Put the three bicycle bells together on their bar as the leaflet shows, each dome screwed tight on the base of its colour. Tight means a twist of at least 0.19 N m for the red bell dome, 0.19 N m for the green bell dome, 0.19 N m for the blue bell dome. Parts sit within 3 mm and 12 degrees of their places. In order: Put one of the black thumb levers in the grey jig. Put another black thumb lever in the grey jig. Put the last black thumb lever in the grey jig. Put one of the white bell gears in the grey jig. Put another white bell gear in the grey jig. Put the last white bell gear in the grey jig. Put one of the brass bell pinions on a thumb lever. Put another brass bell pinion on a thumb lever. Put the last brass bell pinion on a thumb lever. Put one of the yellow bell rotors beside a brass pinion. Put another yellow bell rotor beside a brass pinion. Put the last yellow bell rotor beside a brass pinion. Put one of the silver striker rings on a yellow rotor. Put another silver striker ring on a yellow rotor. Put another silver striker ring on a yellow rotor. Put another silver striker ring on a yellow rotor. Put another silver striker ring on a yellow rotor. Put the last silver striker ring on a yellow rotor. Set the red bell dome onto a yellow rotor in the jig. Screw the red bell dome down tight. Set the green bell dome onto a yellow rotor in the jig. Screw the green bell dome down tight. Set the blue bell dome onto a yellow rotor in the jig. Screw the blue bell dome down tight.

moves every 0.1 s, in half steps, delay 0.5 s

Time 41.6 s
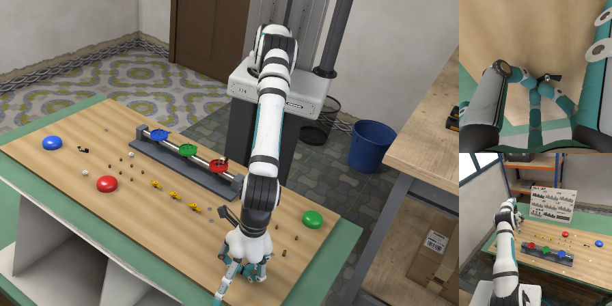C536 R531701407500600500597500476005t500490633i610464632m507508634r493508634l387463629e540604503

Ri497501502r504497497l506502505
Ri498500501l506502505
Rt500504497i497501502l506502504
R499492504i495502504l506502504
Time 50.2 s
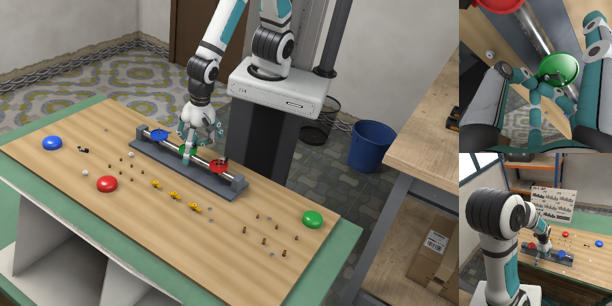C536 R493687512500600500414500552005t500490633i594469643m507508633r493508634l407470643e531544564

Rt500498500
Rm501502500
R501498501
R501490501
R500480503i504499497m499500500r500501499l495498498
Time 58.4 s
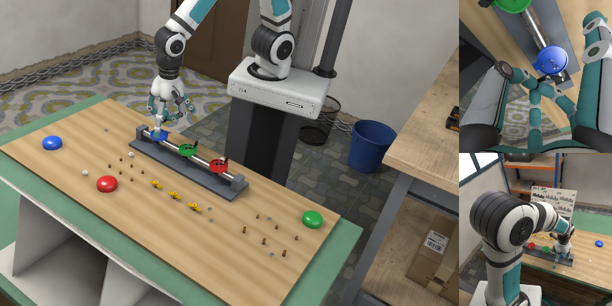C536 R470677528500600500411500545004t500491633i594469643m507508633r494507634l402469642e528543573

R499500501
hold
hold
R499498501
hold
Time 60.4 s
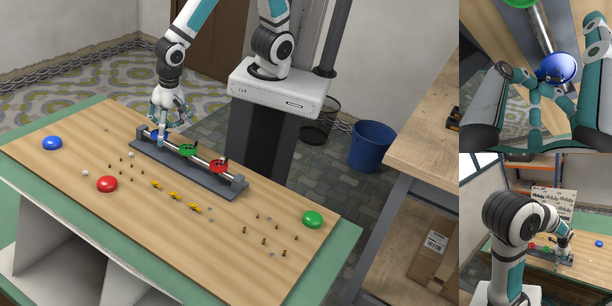C536 R469684529500600501408500538004t500491633i594469643m507508633r494507634l402469642e523545569

R504500501
R504500498
Rm496495495
R501498499
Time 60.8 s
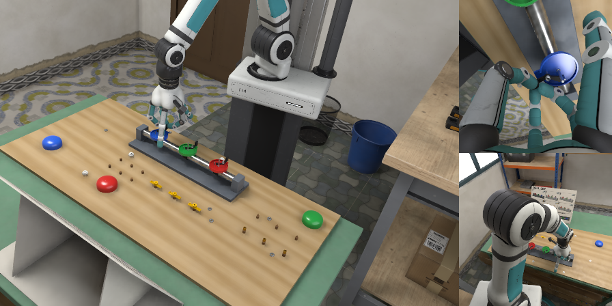C536 R469685529500600501408500538004t500491633i594469643m507508633r494507634l402469642e523545569

R500498500
R497500500
hold
R497500503
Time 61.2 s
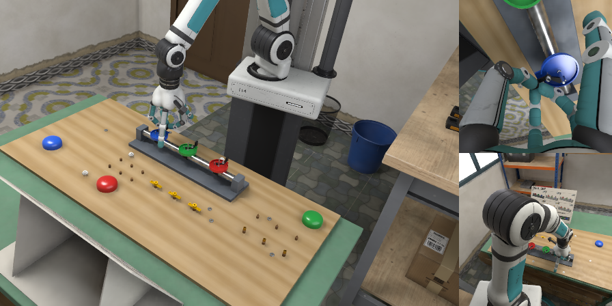C536 R470685529500600501408500538004t500491633i594469643m507508633r494507634l402469642e523545569

R497498503
R499500504
R499500504
hold
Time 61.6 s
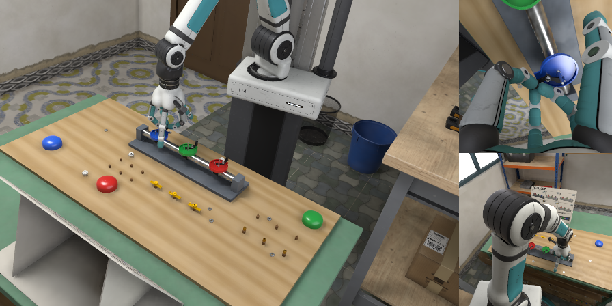C536 R469685528500600501408500538003t500491633i594469643m506508633r494507634l402469642e522545569

R501498501
R504500498
hold
hold
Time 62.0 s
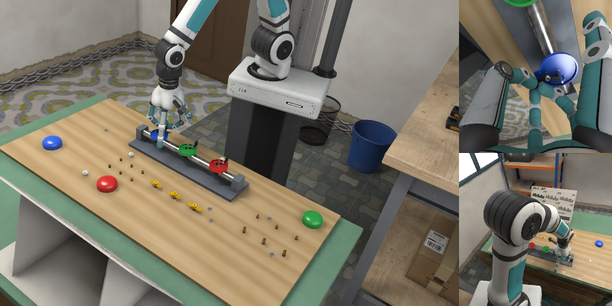C536 R469685529500600501408500538003t500491633i594469643m507508633r494507634l402469642e522545569

hold
R499502501
R499506501
R501508501
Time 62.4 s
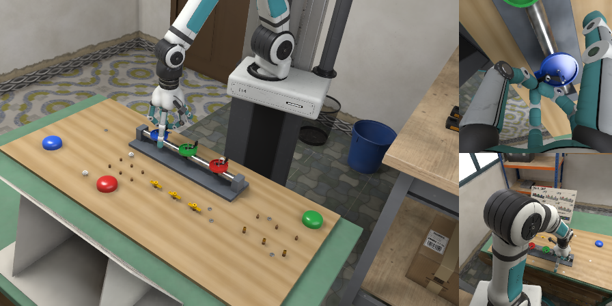C536 R469685529500600501408500538003t500491633i594469643m507508633r494507634l402469642e522545569

R501506501
hold
hold
hold
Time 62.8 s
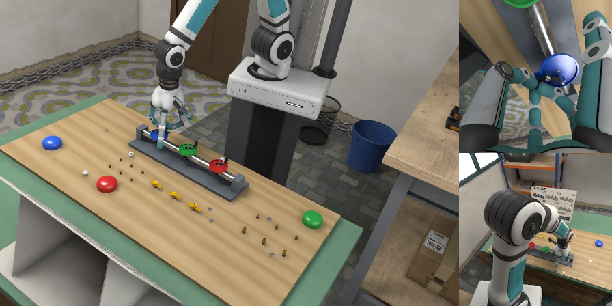C536 R469686529500600501408500538003t500491633i594469643m507508633r494507634l402469642e522546568

Rt500502499m498498498r502499499l498499499
Rt500499500m500499500r500499500l499500500
Rm500501500r500501500
Rm500501500r499501500
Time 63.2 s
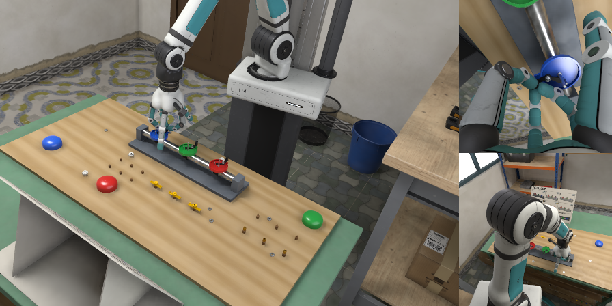C536 R469687529500600501408500538003t500491633i594469643m507508633r494507634l402469642e521546568

Rt500499499m501501499
Ri501500499m501501499r499502499
Rt500496499m502503499r498503499
Rt500497500m501502500
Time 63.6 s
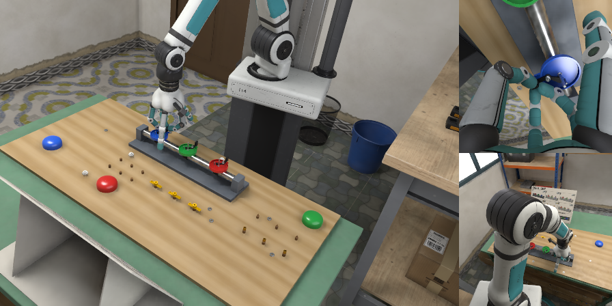C536 R469687529500600501408500538005t500489634i594469643m507508633r493507635l402469642e521546568

Rt500498500i509497494l493497495
Ri512496492r500501499l488496491
R500494500i512496492m499500500l491496493
R500484500i509497493l495498496
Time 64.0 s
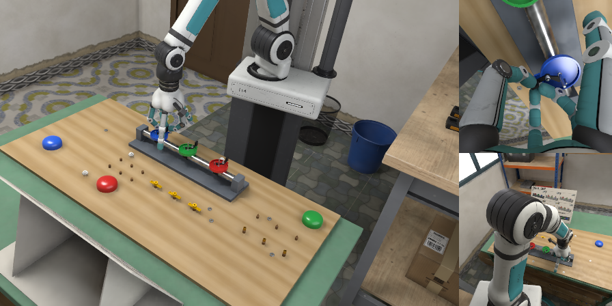C536 R469687529500600501408500538009t500487633i594470643m508510632r492509634l403469642e521546568

R501474501i508498494l495498496
R506464503499496499500i505498495l495498495
R518466498499486499500i503499497l496499496
R538478491500470500500l496499496
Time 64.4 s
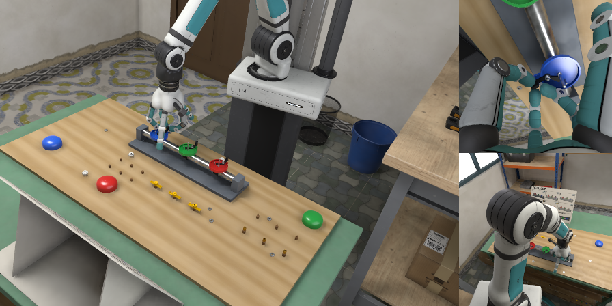C536 R469686529500600501408500538012t500486633i605466636m509511632r491511633l395466636e521546568

R566492484500450500500i504499496l494498494
R590496476500430500500i504499496l493498494
R609498472500414500500
R622500470500404500500i504499496l496499496
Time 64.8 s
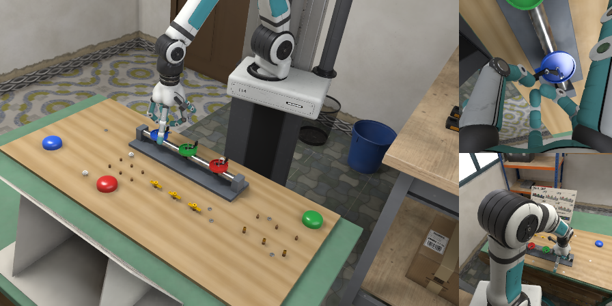C536 R471680528500600500406500534012t500486633i611464631m508511632r491511633l392465634e526544571

R616508471499408499500i504498496l500500499
R598520476500422497500
R571534481500442497500
R546548488499462499500
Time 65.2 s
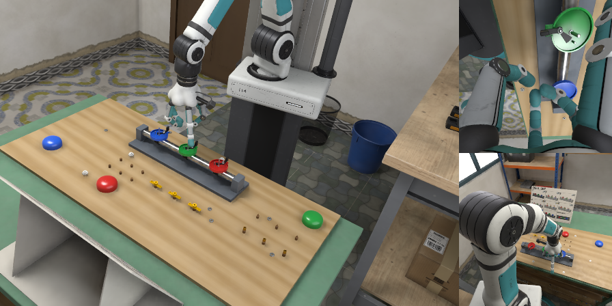C536 R489679523500600500401500486012t500486633i610465632m508511632r491511633l388464630e535541574

R524548495499480499500i502500498l500500501
R508536500l499500500
R501520501499498499500
hold
